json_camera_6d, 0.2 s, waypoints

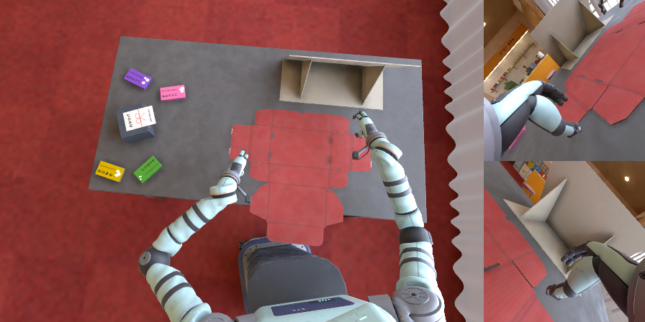R 433 -132 1079, -2 -9 100, -10 -99 -10, 52, tips 13 8 105, 18 71 105, 4 73 105. L 2 13 1054, 10 -1 100, -30 95 4, 47, tips 13 -11 105, 18 -71 105, 3 -71 105. Base. Camera 1886, -2 -21 -98
{"right": {"position": [0.433, -0.132, 1.079], "rotation": [-0.995, 0.104, -0.007, -0.102, -0.990, -0.096], "gripper": 0.052, "thumb": [0.013, 0.008, 0.105], "index": [0.018, 0.071, 0.105], "middle": [0.004, 0.073, 0.105]}, "left": {"position": [0.002, 0.013, 1.054], "rotation": [0.949, 0.301, -0.091, -0.299, 0.953, 0.038], "gripper": 0.047, "thumb": [0.013, -0.011, 0.105], "index": [0.018, -0.071, 0.105], "middle": [0.003, -0.071, 0.105]}, "base": [0.000, 0.000, 0.000]}

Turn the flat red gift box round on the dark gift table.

{"right": {"position": [0.445, -0.154, 1.106], "rotation": [-0.997, 0.079, 0.002, -0.078, -0.987, -0.138], "gripper": 0.053, "thumb": [0.013, 0.006, 0.105], "index": [0.018, 0.072, 0.105], "middle": [0.004, 0.072, 0.105]}, "left": {"position": [0.014, -0.004, 1.081], "rotation": [0.938, 0.336, -0.089, -0.328, 0.940, 0.092], "gripper": 0.052, "thumb": [0.013, -0.007, 0.105], "index": [0.018, -0.072, 0.105], "middle": [0.003, -0.071, 0.105]}, "base": [0.000, 0.000, 0.000]}
